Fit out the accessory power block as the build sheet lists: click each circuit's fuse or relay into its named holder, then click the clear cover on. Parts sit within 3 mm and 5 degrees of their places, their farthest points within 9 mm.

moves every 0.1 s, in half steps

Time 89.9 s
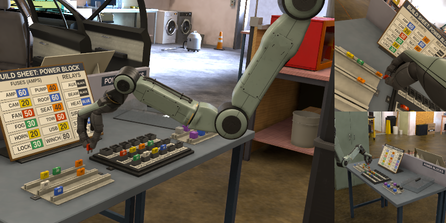C515 R447631623499600500419500559003t520545648i531566650m510567649r487551568e557597601

R572500577
R572502577
R572502576
R572500576
R572500577
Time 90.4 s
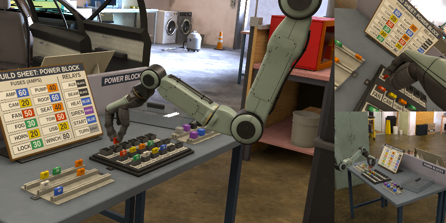C515 R467630644500600500419500559003t520545648i530566650m510567649r487552567e572602605

R572500577
R572500577
R572502576
R572500576
R572500576
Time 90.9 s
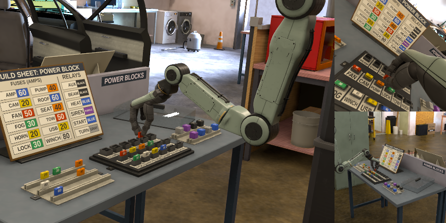C515 R489630668499600499419500559003t520545648i530566650m510567649r487552567e581603607

R572502577m497485492
R570504577
R558512564
R535528538
R513532516
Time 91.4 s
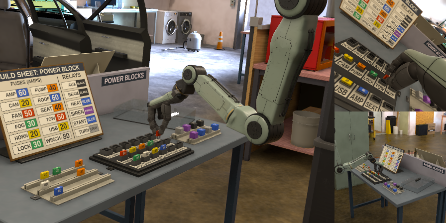C515 R504634684500600499419500559003t519545648i530567650m507567649r487552567e585604609

R503516503
hold
hold
R500500500
R500504500500502500500
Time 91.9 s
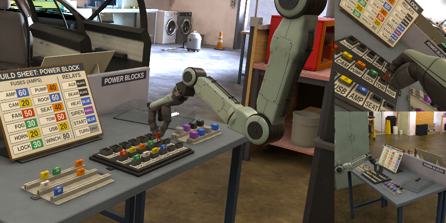C515 R504636684500600500419500559003t519545648i530567650m507567649r487552567e586604609

R500510500500506500500
R500518500500506500500
R501524498500504500500
R500528500
R500532500
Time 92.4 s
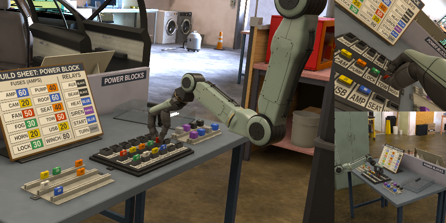C515 R504641684500600500421500562002t518545648i530566650m507567649r487552567e586604607

R500534500
R501532498
R501524498
R501508498
R500498500
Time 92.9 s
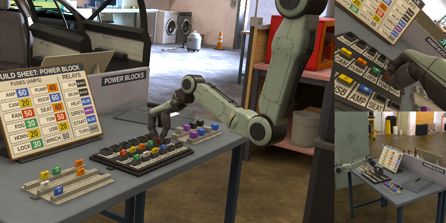C515 R504642684499600500421499562002t518545648i530566650m507567649r487552567e587604607

R500498500
hold
hold
hold
Rt502517494i499491497m500492496
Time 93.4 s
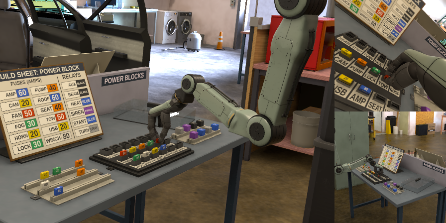C515 R504642684500600500421500562003t518545648i530566650m507567649r487552567e587604607

Rt500502500i500499500m500499500
Rt500499500i500501500m500501500
hold
Rt500500499i500501499m500501499
hold
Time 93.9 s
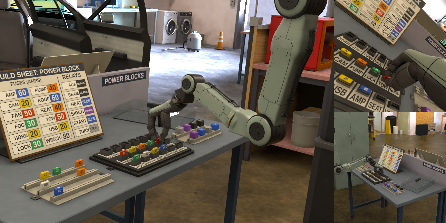C515 R504642684500600500422500562007t518542648i530568650m507569649r487552567e587604607

Rt500496500i499505500m500504500
Rt501492500i500509500m500508500r500498505
Rt501492500i500509500r500497508
Rt501496500i501505500m501505500r500497508
Rr500499506
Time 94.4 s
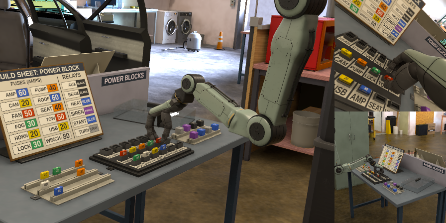C515 R504642684500600500422500562024t519534648i530577650m507577649r487548576e587604607

Rr500500504
R499488497r500500503
R497466497
R482456485
R456468458
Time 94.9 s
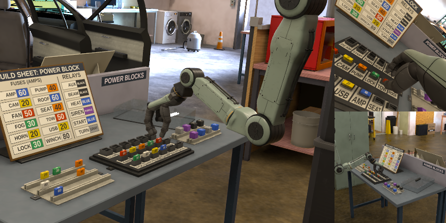C515 R502636683500600500422500562024t519534648i531577650m508578649r487548579e585604608

R435484438
R427494431500498500500
R426500430
R427502433
R427500433
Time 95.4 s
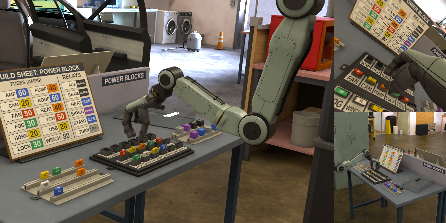C515 R481634663500600500421500562024t519534648i531577650m508578649r487548579e580603607

R427500431
R427500431499498502500
R427502431
R427500431
R427500433
